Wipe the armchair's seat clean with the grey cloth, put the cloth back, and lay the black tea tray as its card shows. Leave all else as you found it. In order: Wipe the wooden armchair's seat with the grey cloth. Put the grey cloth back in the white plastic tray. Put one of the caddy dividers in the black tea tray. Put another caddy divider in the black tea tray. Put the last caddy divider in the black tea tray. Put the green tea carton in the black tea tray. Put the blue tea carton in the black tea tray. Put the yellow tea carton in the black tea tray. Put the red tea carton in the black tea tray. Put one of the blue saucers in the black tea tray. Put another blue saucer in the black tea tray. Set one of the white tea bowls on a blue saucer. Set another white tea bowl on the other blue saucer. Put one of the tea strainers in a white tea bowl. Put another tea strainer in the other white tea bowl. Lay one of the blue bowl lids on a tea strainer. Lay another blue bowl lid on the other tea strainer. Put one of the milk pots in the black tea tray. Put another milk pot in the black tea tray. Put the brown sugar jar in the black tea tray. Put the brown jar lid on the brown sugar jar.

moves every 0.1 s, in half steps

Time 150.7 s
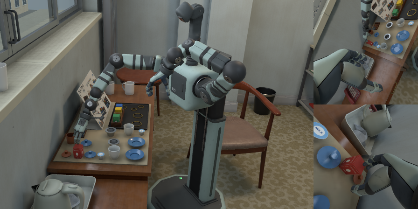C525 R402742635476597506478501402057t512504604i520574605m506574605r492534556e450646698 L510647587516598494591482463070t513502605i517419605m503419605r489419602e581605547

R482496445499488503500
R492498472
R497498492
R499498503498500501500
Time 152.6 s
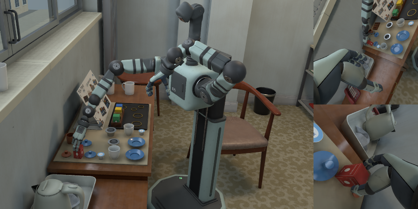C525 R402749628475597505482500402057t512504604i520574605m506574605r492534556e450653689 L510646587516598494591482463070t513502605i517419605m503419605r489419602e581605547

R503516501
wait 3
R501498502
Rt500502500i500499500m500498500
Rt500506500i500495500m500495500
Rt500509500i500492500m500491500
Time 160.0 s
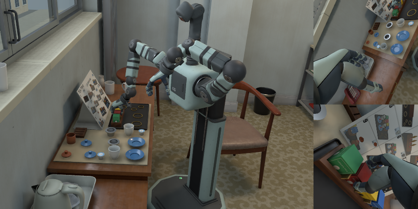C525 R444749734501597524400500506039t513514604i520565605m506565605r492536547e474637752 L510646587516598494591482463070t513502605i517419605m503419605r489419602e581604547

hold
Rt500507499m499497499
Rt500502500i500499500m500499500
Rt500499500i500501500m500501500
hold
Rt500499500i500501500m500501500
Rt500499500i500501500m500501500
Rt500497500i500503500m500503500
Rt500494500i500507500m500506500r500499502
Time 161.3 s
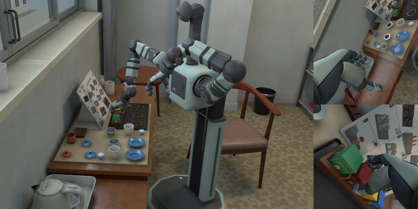C525 R444749734502597524400500506055t513506604i520573606m506573605r492535552e474637752 L510646587516598494591482463070t513502605i517419605m503419605r489419602e581604547

R502496499r500499504
R502480499
R502462499
R503454501e496448479
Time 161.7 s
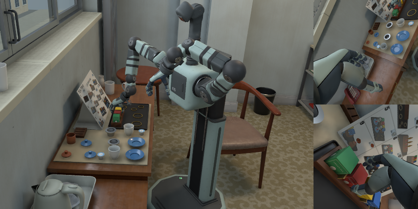C525 R444744734501597523400500506056t513505604i520573606m505573605r492534555e473632750 L510646587516598494591482463070t513502605i517419605m503419605r489419602e581604547

R503460501
R501474502
hold
hold
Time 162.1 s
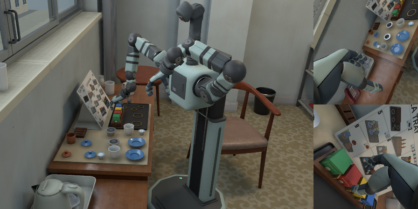C525 R444740734502597523400500506056t513505604i520573606m505573605r492534555e473626748 L510646587516598494591482463070t513502605i517419605m503419605r489419602e581604547

R503500501
R503498501
R503490501e501492502 L502490499e500490500
R502476499e501478502 L502476499e500476500
R502460499e500462500 L503460501e498462501
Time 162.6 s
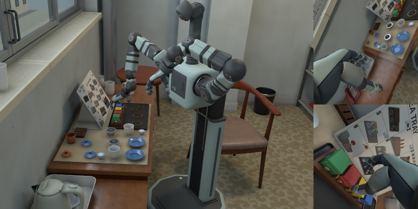C525 R444738734502597524400500506056t513505604i520573606m505573605r492534555e473624748 L509644587516598494591482463070t513502605i517419605m503419605r489419602e581602547

R503448501e500448496 L504448500e499454503
R503444501e500444493 L504444500e499452503
R502452499e501452497 L503452501e498456501
R502456499e500458500 L503458501e498458501
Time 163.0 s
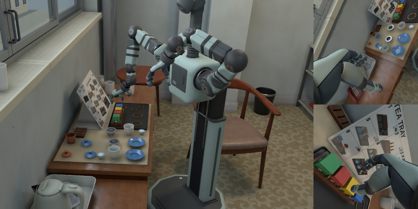C525 R444728734502597523400500506056t513505604i520573606m505573605r492534555e473613747 L510635587516598494591482463070t513502605i517419605m503419605r489419602e581593548

R503460501e500460500 L502460499e499460498
R503460501e500460500 L502460499e499460498
R503460501e499462503 L502462499e499460498
R502468499e500472507 L504470500e500462496
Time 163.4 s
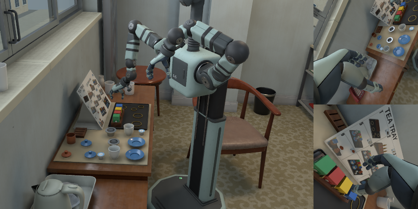C525 R444720734502597523400500506056t513505604i520573606m505573605r492534555e473605747 L509626587516598494591482463070t513502605i517419605m503419605r489419602e581584548

Re500488507 L504484500e500478496
R503496501
hold
hold
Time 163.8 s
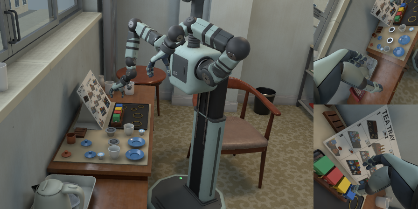C525 R444717734502597524400500506056t513505604i520573606m505573605r492534555e473603748 L510624587516598494591482463070t513502605i517419605m503419605r489419602e581581547

hold
R507508477498504497500t500502500i500499500m500499500
R511518453497506492500t500506500i500496500m500495500
R513522442495510489500t500509500i500492500m500492500
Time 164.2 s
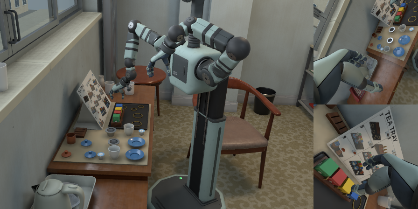C525 R445719729505597522400503508053t513507604i520572605m505572605r492534555e472607749 L510623587516598494591482463070t513502605i517419605m503419605r489419602e581581547

R511518446495514489500t500511500i500490500m500489500e469550484
R511516446494516487500t500511500i500489500m500489500e440526439
R513520435492518484500t500510500i500489500m500488500e422502395
R518524420489524479500t500510500i500489500m500490500e428504387
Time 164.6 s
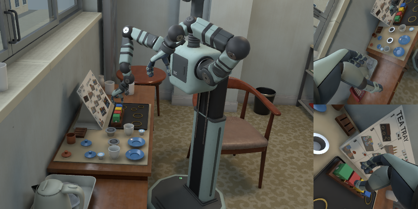C525 R448724717517597517403513519028t513519605i520560606m505559605r492534555e462614738 L510623587516598493591482463070t513502605i517419605m503419605r489419602e581581547

R521526418487528475500t500503500i500494500m500495500e450512409
R524526421485530476500t500503500i500495500m500496500e466520431
R522526427483528477500t500499500i500498500m500499500
R522526430482528478500t500504499i499496499m500497499r500500499
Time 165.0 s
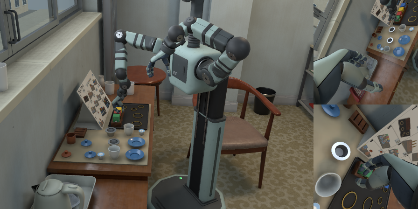C525 R454730700536593502412533535017t513524605i520553606m505553605r492534555e454617722 L510623587516598494591482463070t513502605i517419605m503419605r489419602e581581547

R520524431482528478500t500501500i500499500m500499500r500501500
R520524431480528480500t500501500i500499500m500499500r500501500
R521526428478528481500t500504499i500498499m500498499r500500499
R522528430479526482500t500501500i500501500m500501500r500499500
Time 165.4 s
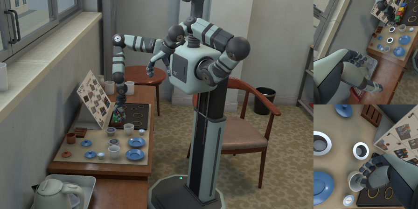C525 R458734687547587484425549545014t513525604i520551606m505552605r492534555e452622716 L510623587516598494591482463070t513502605i517419605m503419605r489419602e581581547

R522530427479526482500m500501500
R522532422478528483500r500500501
R523538417476528484500
R524544411477526486500
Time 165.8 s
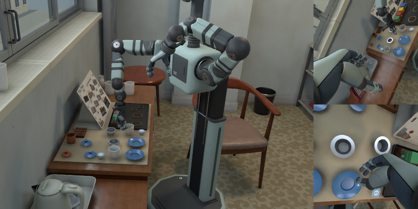C525 R463742667552574459444567550014t513526604i520552605m505552605r492534555e450631711 L510623587516598494591482463070t513502605i517419605m503419605r489419602e581581547

R520548407482520490500
R516550409489512493500
R509546424493506497500
R504538446
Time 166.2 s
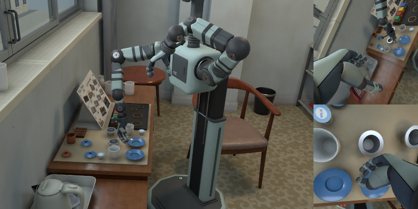C525 R467752649552567447454574548014t513526604i520552605m505552605r492534556e451642699 L510623587516598494591482463070t513502605i517419605m503419605r489419602e581581547

R500522469
R499508491
hold
hold
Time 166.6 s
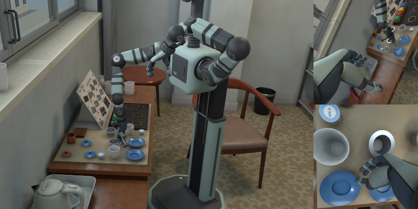C525 R467755645552567446454575548014t513526604i520552605m505552605r492534556e452645695 L510623587516598494591482463070t513502605i517419605m503419605r489419602e581581547

R501498502
hold
R502502499
R507514496
R514524491e508526490
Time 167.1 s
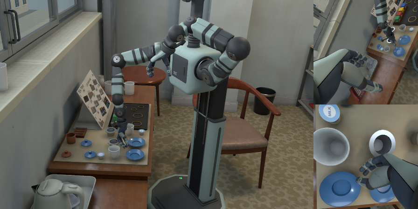C525 R467756644552567446454575548014t513526604i520552605m505552605r492534556e452646694 L510623587516598494591482463070t513502605i517419605m503419605r489419602e581581547

R519524488
R521518484
R520510483
R516504485
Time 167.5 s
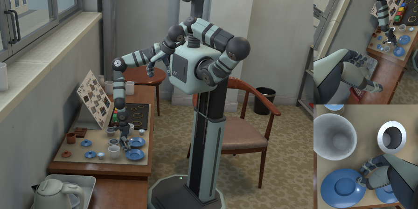C525 R471760641552567446454574548014t513526604i520552605m505552605r492534556e454650691 L510623587516598494591482463070t513502605i517419605m503419605r489419602e581581547

R511502491
hold
hold
Ri500499500
Rt500504500i500495500m500497500
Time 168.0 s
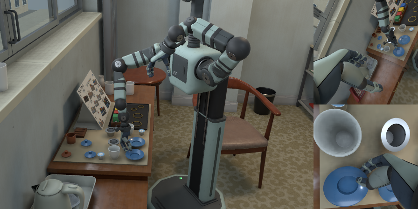C525 R472761640551567446454574548013t513526604i520552605m505552605r492534556e454651690 L510623587516598494591482463070t513502605i517419605m503419605r489419602e581581547

Rt500505500m500496500
Ri500494500
Rt500504500i500494499m500496500
Rt500504500i500494499m500496500
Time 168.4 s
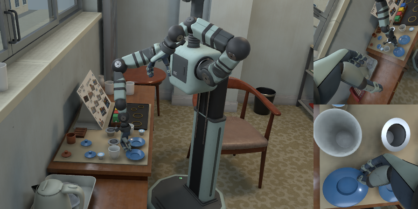C525 R472761640552567446454574548004t513531604i520546606m505548605r492534556e454651690 L510623587516598494591482463070t513502605i517419605m503419605r489419602e581581547

Rt499504500i500496500m500496500
Rt499499500i499500500m500495500
Rt500506498i498496499m500498499
Rt502515494i497492496m500495496r500500498
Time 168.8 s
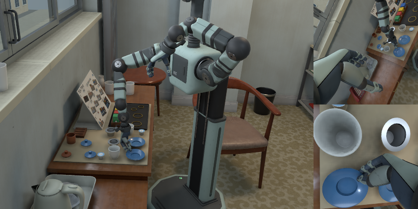C525 R472761640552567446454575548001t513531605i520544606m505544605r492534556e454651690 L510623587516598494591482463070t513502605i517419605m503419605r489419602e581581547

R501498502t503524490i497489495m499493495
R502486511t503523490m499492495r500500497
R504468521i498488495m499491495
R507456548r500500498
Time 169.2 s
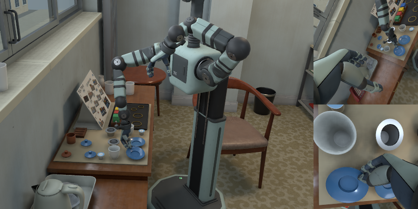C525 R472757643551567446454574548000t513534604i520544606m504545604r492534553e453649693 L510623587516598494591482463070t513502605i517419605m503419605r489419602e581581547

R515450576r500500498
R520452599497502499500r500500498
R521456605496506498500
R521464608495508496500i496490495r500500498
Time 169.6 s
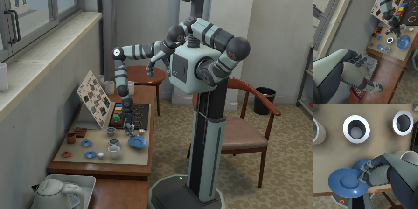C525 R476747663550566444456575548000t513533604i521543605m504544604r492534551e452640711 L510623587516598494591482463070t513502605i517419605m503419605r489419602e581581547

R521468608494510494500e533474623
R519474609494510494500e547476627
R519480609494512494500m500492496r500501498e562480624
R517486613495512496500
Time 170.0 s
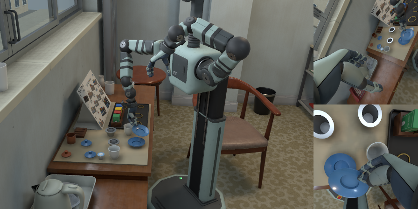C525 R479742685548562437462579549000t513533604i520543605m504544604r492534548e461634737 L510623587516598494591482463070t513502605i517419605m503419605r489419602e581581547

R514492612494512494500
R509500612494512494500
R507508612495512496500r500501499
R501518610495510496500
